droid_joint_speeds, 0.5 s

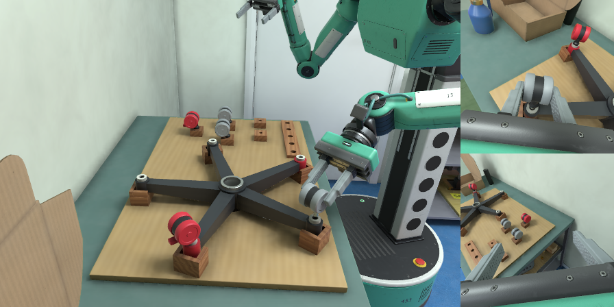R joints 12 29 22 140 -115 91 -9, 487 -300 343, 75 49 -46, 57 -82 6, 110. L joints 27 77 -49 114 11 -60 -93, 587 533 144, 73 40 -56, 48 -88 0, 41. Torso joints 665. Base. Camera 883 1048 537, -20 -85 -48, -97 23 1

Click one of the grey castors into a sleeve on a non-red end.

[0.00, 0.00, 0.00, 0.00, 0.00, 0.00, 0.00, 0.00, -0.05, -0.06, -0.03, -0.07, -0.11, 0.04, 0.06, 0.72, 0.000, 0.000, 0.000, 0.000]
